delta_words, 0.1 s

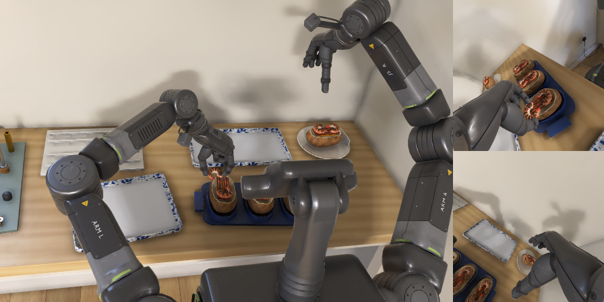R 273 505 929, 0 100 0, -20 0 98, 96, tips 15 -12 123, 21 106 124, 4 106 125, -13 107 122, -28 104 102. L 57 770 847, 1 100 0, -100 1 -4, 20, tips 15 -22 124, 15 -69 125, 7 -45 63, -10 -43 56, -22 -42 51. Base. Camera 1732, 7 63 77, 99 -11 0

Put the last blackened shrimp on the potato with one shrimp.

R right 0 L right 23 down 16 away 7 cw 9 close 15t501492499i501507499m500500500r500500500l500500500 B500500500
